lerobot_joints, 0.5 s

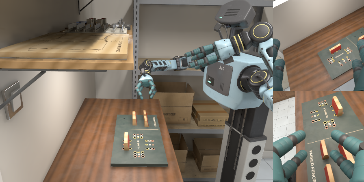R joints -13 70 10 122 -62 58 -134, 413 -200 176, 24 82 -52, 90 -39 -21, 37, tips 19 -27 131, 19 27 131, -19 27 131, -19 -27 131. L joints 46 72 15 139 -81 84 -78, 377 211 459, 75 -47 -45, -62 -74 -26, 112, tips 19 66 131, 19 -66 131, -19 -66 131, -19 66 131. Torso joints 770. Base. Camera 782 921 635, -25 -90 -35, -96 26 2
{"right_j1.pos": -13.4, "right_j2.pos": 70.4, "right_j3.pos": 9.6, "right_j4.pos": 122.2, "right_j5.pos": -61.7, "right_j6.pos": 58.1, "right_j7.pos": -134.0, "right_grip.pos": 33, "right_thumb_x.pos": 18.6, "right_thumb_y.pos": -26.9, "right_thumb_z.pos": 130.7, "right_index_x.pos": 18.6, "right_index_y.pos": 26.6, "right_index_z.pos": 131.0, "right_middle_x.pos": -18.6, "right_middle_y.pos": 27.1, "right_middle_z.pos": 130.9, "right_ring_x.pos": -18.6, "right_ring_y.pos": -27.2, "right_ring_z.pos": 131.2, "left_j1.pos": 45.6, "left_j2.pos": 72.0, "left_j3.pos": 15.0, "left_j4.pos": 139.1, "left_j5.pos": -80.8, "left_j6.pos": 83.9, "left_j7.pos": -78.4, "left_grip.pos": 100, "left_thumb_x.pos": 18.6, "left_thumb_y.pos": 66.1, "left_thumb_z.pos": 131.0, "left_index_x.pos": 18.6, "left_index_y.pos": -66.1, "left_index_z.pos": 131.0, "left_middle_x.pos": -18.6, "left_middle_y.pos": -66.1, "left_middle_z.pos": 131.0, "left_ring_x.pos": -18.6, "left_ring_y.pos": 66.1, "left_ring_z.pos": 131.0, "t1.pos": 769.6, "forward.pos": 0.0, "left.pos": 0.0, "turn_left.pos": 0.0}

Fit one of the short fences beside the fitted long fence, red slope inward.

{"right_j1.pos": -13.5, "right_j2.pos": 72.0, "right_j3.pos": 10.8, "right_j4.pos": 121.1, "right_j5.pos": -72.5, "right_j6.pos": 68.3, "right_j7.pos": -144.3, "right_grip.pos": 33, "right_thumb_x.pos": 18.6, "right_thumb_y.pos": -27.7, "right_thumb_z.pos": 130.4, "right_index_x.pos": 18.6, "right_index_y.pos": 27.2, "right_index_z.pos": 130.6, "right_middle_x.pos": -18.6, "right_middle_y.pos": 27.4, "right_middle_z.pos": 130.6, "right_ring_x.pos": -18.6, "right_ring_y.pos": -27.5, "right_ring_z.pos": 131.1, "left_j1.pos": 45.2, "left_j2.pos": 71.7, "left_j3.pos": 15.3, "left_j4.pos": 139.3, "left_j5.pos": -81.0, "left_j6.pos": 84.0, "left_j7.pos": -78.4, "left_grip.pos": 100, "left_thumb_x.pos": 18.6, "left_thumb_y.pos": 66.1, "left_thumb_z.pos": 131.0, "left_index_x.pos": 18.6, "left_index_y.pos": -66.2, "left_index_z.pos": 131.0, "left_middle_x.pos": -18.6, "left_middle_y.pos": -66.2, "left_middle_z.pos": 131.0, "left_ring_x.pos": -18.6, "left_ring_y.pos": 66.2, "left_ring_z.pos": 131.0, "t1.pos": 770.6, "forward.pos": 0.0, "left.pos": 0.0, "turn_left.pos": 0.0}
